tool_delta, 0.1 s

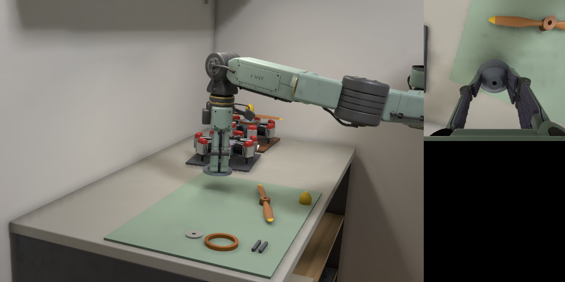R 35 365 1269, 0 100 0, 6 0 -100, 50. Base. Camera 442, 1 24 97, 100 -5 0

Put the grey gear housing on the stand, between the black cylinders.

R508451475500500500489 B500500500
